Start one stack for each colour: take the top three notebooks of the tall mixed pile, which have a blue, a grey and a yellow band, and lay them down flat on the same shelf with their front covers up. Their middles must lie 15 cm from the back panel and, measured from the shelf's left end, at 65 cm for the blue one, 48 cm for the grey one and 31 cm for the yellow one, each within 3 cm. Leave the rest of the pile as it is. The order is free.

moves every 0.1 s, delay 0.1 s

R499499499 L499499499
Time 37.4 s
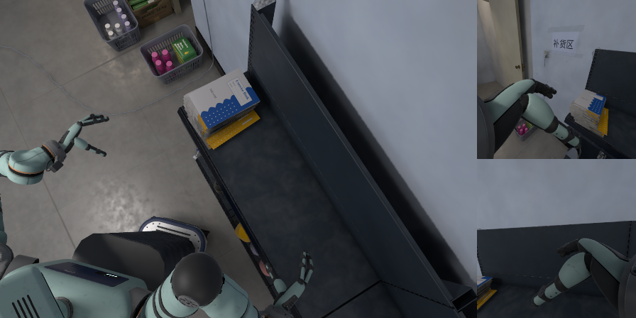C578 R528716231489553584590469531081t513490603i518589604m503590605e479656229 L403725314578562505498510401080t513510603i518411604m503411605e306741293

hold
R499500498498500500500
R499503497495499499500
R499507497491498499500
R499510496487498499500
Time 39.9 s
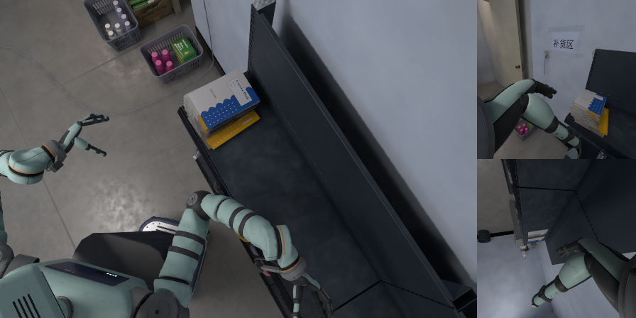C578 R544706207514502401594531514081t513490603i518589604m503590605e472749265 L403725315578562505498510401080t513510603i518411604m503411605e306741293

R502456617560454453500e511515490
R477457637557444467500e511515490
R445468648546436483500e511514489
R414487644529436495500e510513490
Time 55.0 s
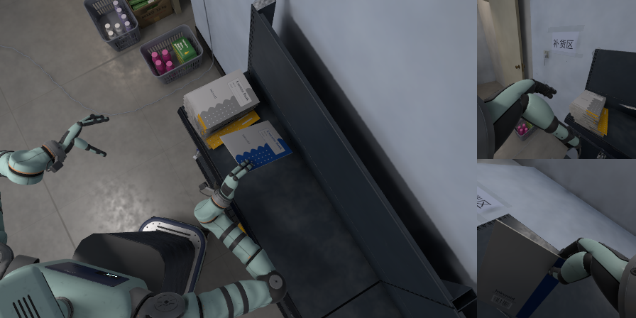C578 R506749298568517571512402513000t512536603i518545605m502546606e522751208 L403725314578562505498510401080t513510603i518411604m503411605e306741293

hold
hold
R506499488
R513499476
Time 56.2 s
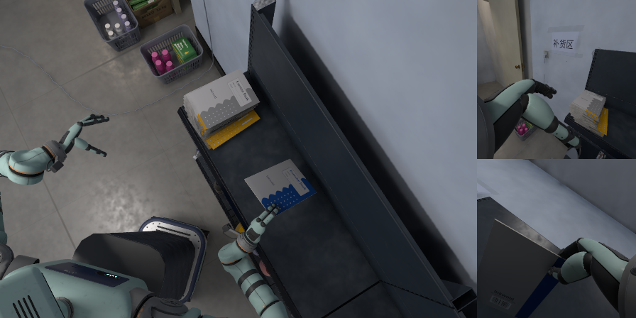C578 R526750264568519571513402514000t513536603i518545605m503546606e526724177 L403725314578562505498510401080t513510603i518411604m503411605e306741293

R512499477e494487482
R512499478e493494475
R514499473e490498467
R517498467e485500458
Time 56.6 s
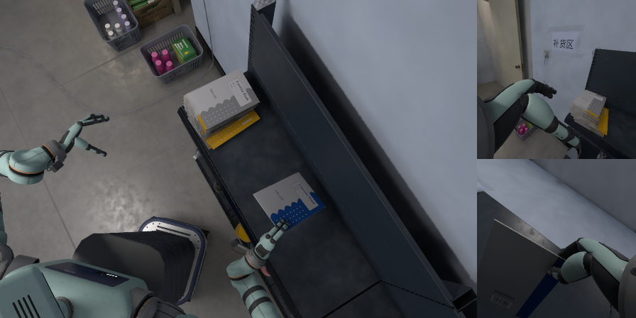C578 R532751254568520571514402515000t513535603i518545605m504546605e523716169 L403725315578562505498510400080t513510603i518411604m503411605e306741293

R520498462500501500500e479503450
R523499458500501501500e463525430
R524502455499501501500e447542421
R521515457496500503500e446542440
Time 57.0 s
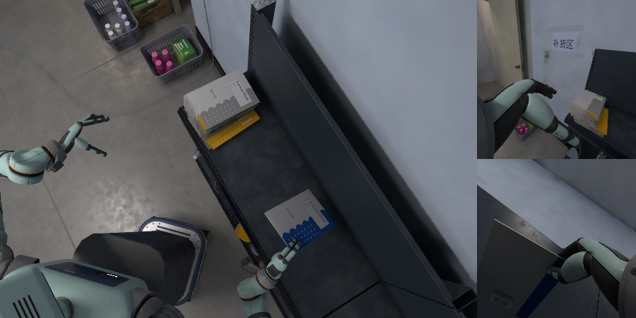C578 R541751238568521570516402515000t513535603i518545605m504546605e512720145 L403725315578562505498510401080t513510603i518411604m503411605e306741293

R516528463493500506500e455534462
R508538473491500508500e466529478
R501544483491500509500e474527487
R495545490492500509500e478529493
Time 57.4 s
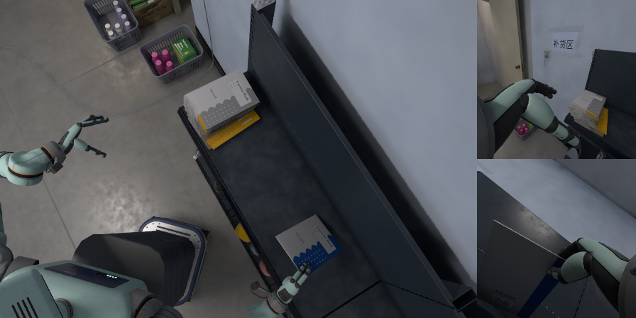C578 R548763222566533567523406524000t513535603i518545605m504546605e492735126 L403724314578562505498510401080t513510603i518411604m503411605e306741293

R491542494493500507500e479528495
R492534496494500505500e482525498
R494526497496500504500t503527486i498481490m500490494e487519500
R496517498498500503500e493512501
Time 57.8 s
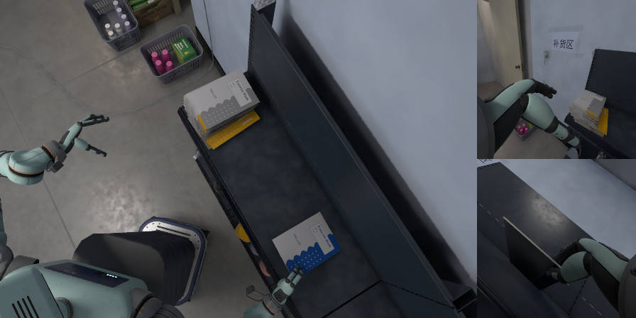C578 R545784218562548563533412534000t514532604i518543604m504543604e482750125 L403725314578562505498510401080t513510603i518411604m503411605e306741293

R498509499498499502500e498504501
R499504501m497486492e501499500
Re502497500
hold
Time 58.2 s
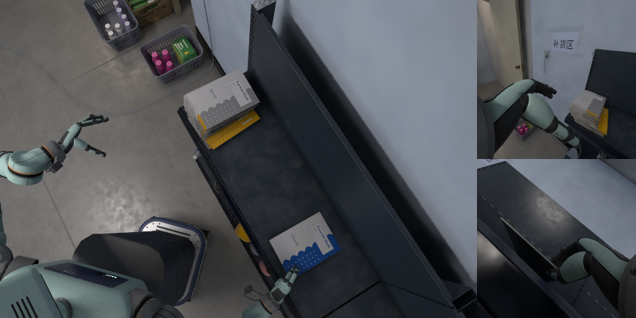C578 R544788218561548563533412535000t514532604i518544605m507546604e481752125 L403724314578562505498510401080t513510603i518411604m503411605e306741293

hold
R501499500497500503500t503522490i499485493m500490495
R501499500495501505500t501508498i500495498m500497499
R502499500493501507500t500499500i501500500m501500500
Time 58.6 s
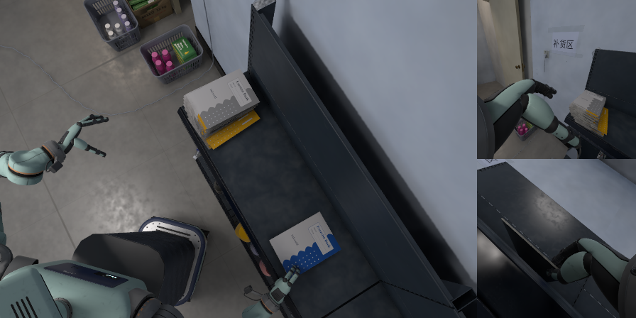C578 R544788218561549563534413535000t514532604i517545605m504546604e481751125 L403725314578562505498510401080t513510603i518411604m503411605e306741293

R502497501492500508500t500499500i502501500m501501500e501491497
R502496501492500508500t500499500i500501500m500501500
R500495500493500507500t500500499i500501499m500502499e499491496
R493494494493500506500t500498499i500505499m500505499e491490492
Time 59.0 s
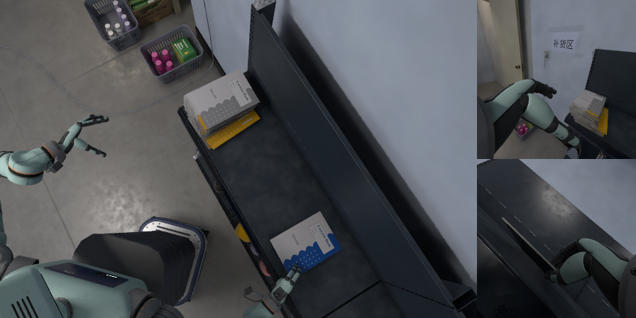C578 R545788218556560557542420543008t514527605i518548606m505549605e481748124 L403725314578562505498510401080t513510603i518411604m503411605e306741293

R487493488494500505500t499493499i500511499m500511499e484489489
R485490485t499491499i500512499m499510500e477492488
R486486487t499492499i500507500m499505501e469505491
R491485504502500499500t499495500i500502501m499501501e482515499
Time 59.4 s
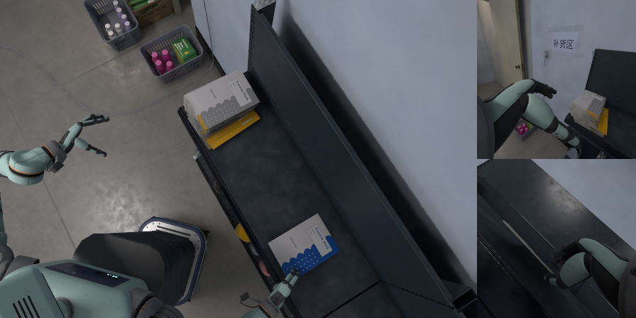C578 R540785213551568552547427549026t513520604i518559604m504559604e470746119 L403724314578562505498510401080t513510603i518411604m503411605e306741293

R495485522503500497500t500500501i500499501e507512506
R495485535503499497500t500502501e525506511
R493485542503498497500i500499500e534504516
R487486545502498498500t500502500e539503520
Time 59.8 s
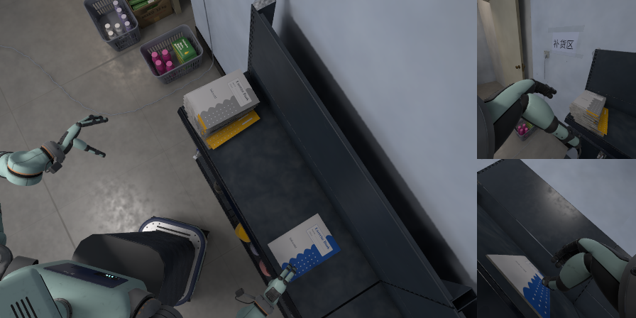C578 R537778223553564556544423546028t513519605i518559605m504559605e479749123 L403724314578562505498510401080t513510603i518411604m503411605e306741293

R481488546500497500500e541503524
R478489546499496501500e539507528
R477488545499496501500e537509533
R477489545498496501500e536511539
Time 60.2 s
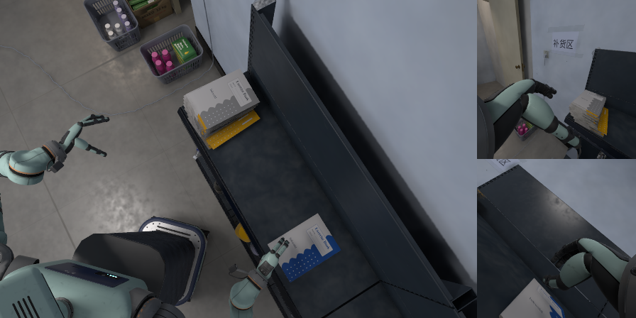C578 R530774241551563558542423548026t513520605i518559605m503559605e492751132 L403725314578562505498510401080t513510603i518411604m503411605e306741293

R477489545498496501500e532514542
R477489545499495502500e528516546
R477489545499495502500e523517549
R477490545498496501500e519519553
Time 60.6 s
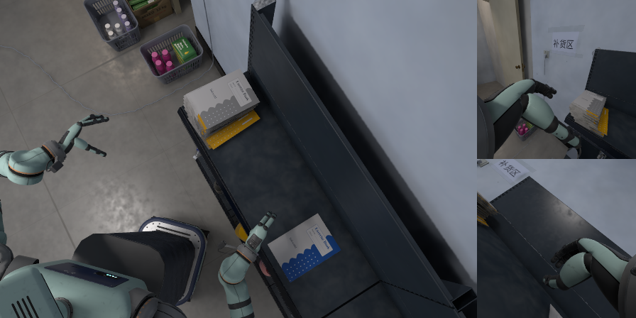C578 R520770262547566559540425552026t513520605i518559605m503559605e506758150 L403725314578562505498510401080t513510603i518411604m503411605e306741293

R477489545498496501500e514518555
R477489544499495502500e508518555
R477488544499495502500e503517555
R477489544499496501500e499515557
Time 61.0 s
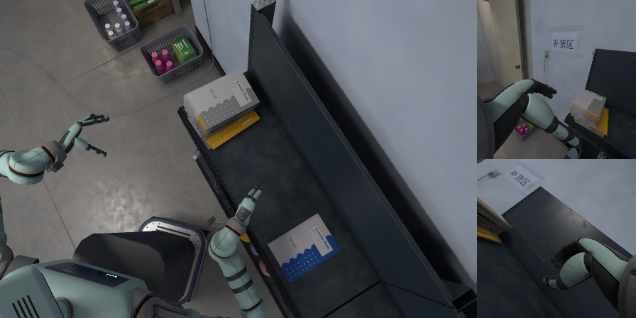C578 R511766282543568560538427556026t513520605i518559605m503559605e513767175 L403725315578562505498510401080t513510603i518411604m503411605e306741293

R477489545499496501500e496511556
R477489545499495502500e493507554
R477489544499495502500e490504552
R477490544499496502500e487501551
